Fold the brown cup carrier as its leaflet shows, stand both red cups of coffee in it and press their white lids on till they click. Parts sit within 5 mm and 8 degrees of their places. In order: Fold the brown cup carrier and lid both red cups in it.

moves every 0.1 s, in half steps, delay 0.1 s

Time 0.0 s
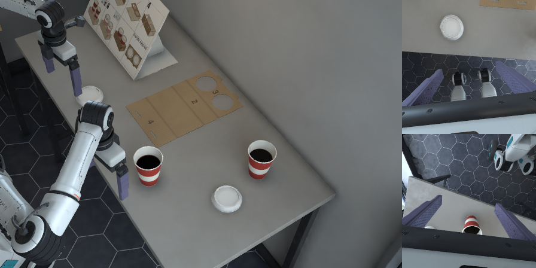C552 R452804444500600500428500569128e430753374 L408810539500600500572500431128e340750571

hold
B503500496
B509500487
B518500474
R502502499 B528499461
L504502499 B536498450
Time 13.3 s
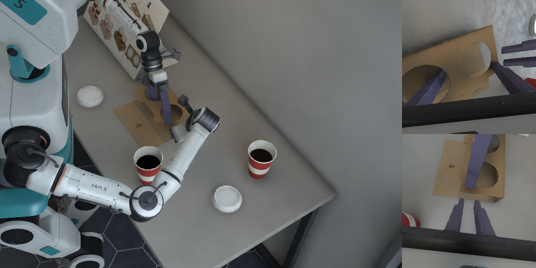C552 R494845518472586543583500556002e479799423 L485851541520587455535451420115e420780624

R424498456471498482500
R424506465469498480500
R429520480469500482500
R436532495469500482500
R440542504469500482500
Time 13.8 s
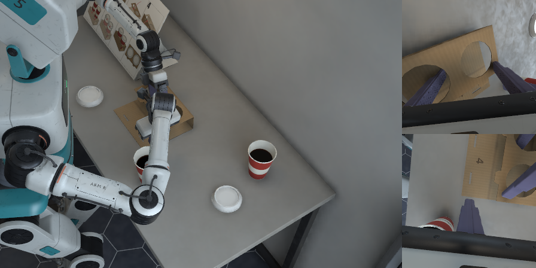C552 R474848510489598517583499556000e481794425 L485851541520587455535451420115e420780624

R446542508472500483500
R459534508479498487500
R475522506487498491500
R489512504
R499504502498500501500
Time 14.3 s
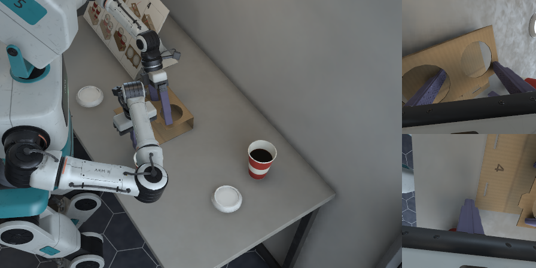C552 R465856512500600500583499556000e481794438 L485851541520587455535451420115e420780624

L500514500
hold
R500502500
R500508500500504500500 L500514500496500499500
R502514501500506500500
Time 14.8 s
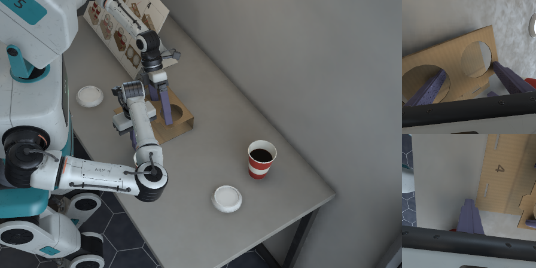C552 R465856512500600500583500555000e481794439 L485851541520587455535450421115e420780624

R503516503500506500500 L500514500
R501516502500506500500
R503514503
R506512505500502500500
R508506506
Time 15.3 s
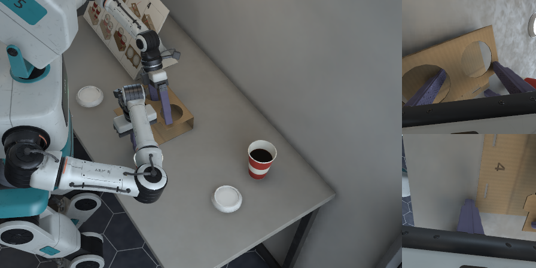C552 R465860512500600500585500552000e481796439 L485851541520587454535450421115e420780624

R511504507
R513502509502500501500 L500514500
R511498507505500503500
R507490504515500508500
R507484504525500513500
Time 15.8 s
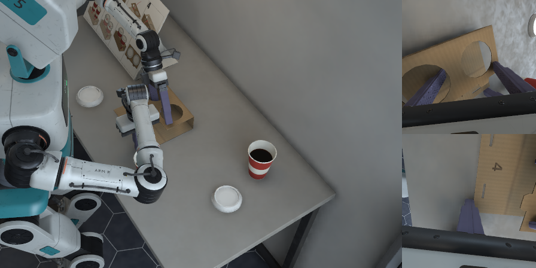C552 R466859513496600504585501552000e481797436 L485851541521587454535450421115e420780624

R508480506530494516500
R511478507530488516500
R511470509528486517500
R514464510526486517500
R519458513521490514500
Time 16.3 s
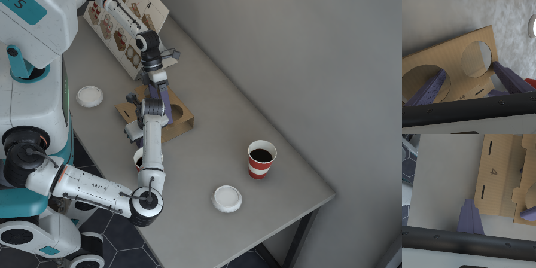C552 R468853514480595526580501559000e479799423 L486851541521587455535450421115e419780624

R524458518518498511500
R529462520515504508500
R532468522512508507500
R534480523510510505500
R536492522507510502500
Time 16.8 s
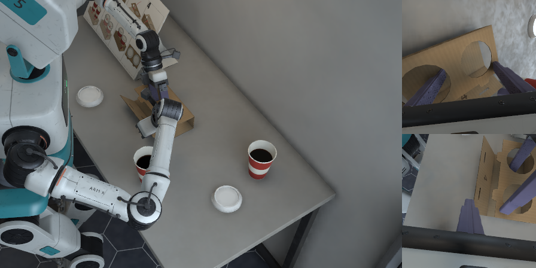C552 R474843518471587540581501558000e478799420 L486851541521587455535450421115e419780624

R536500521
R529502518
R524502516
R523502514
R523502514
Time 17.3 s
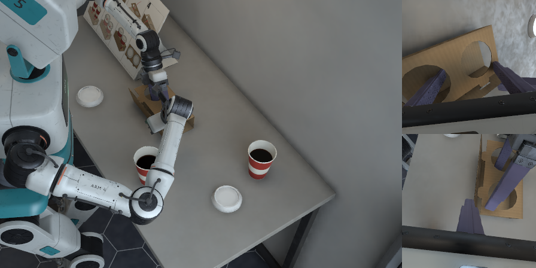C552 R481842523472586542583500556000e479798424 L486851541521587455535450421115e419780624

R521502514
R516502510
R509502508 L498514499
R506502505
R503502503
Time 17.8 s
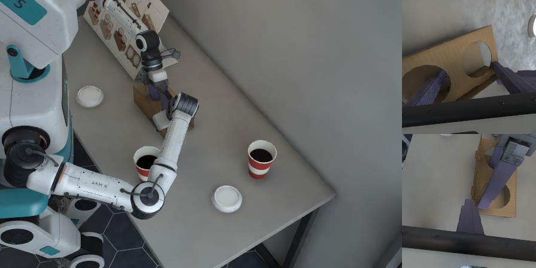C552 R484842525472587541583500556000e480798427 L486851541521587455535450421115e419780624

R489498493
R474496483
R479498486
R493500496
hold
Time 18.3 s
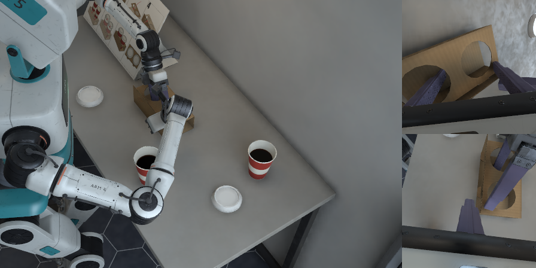C552 R480842522472587542583499556000e479798423 L486851541521587454535450421115e419780624

R500500500
R499498498 L498512499
R500480492 L498502499
R501462483500502500540 L496488501
R516454476500510500540 L490464516
R536456474498518501540 L486438529
